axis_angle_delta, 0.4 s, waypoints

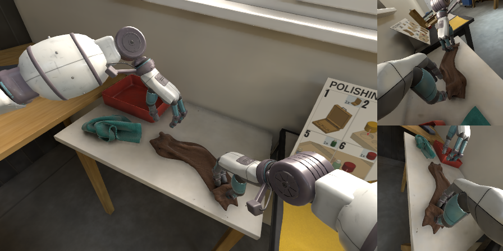R 654 -197 23, 2 1 -100, 61 79 2, 26, tips 21 32 154, 30 78 155, 6 79 154. L 752 67 99, 1 -3 -100, -11 99 -3, 42, tips 21 -27 153, 30 -89 155, 6 -90 154. Base. Camera 335 -158 514, 70 23 -68, 40 -91 11

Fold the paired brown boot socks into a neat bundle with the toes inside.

right position: 0.3 0.3 -0.4; rotation: 0.96 -0.29 0.02 0.1; gripper: 0.7; thumb: 0.1 1.1 -0.1; index: 0.0 -1.0 -0.1; middle: 0.0 -0.8 0.0
left position: 0.1 0.0 0.0; gripper: 4.2; thumb: 0.0 0.0 0.0; index: 0.0 0.0 0.0; middle: 0.0 0.0 0.0
base: 0.1 0.0 0.0
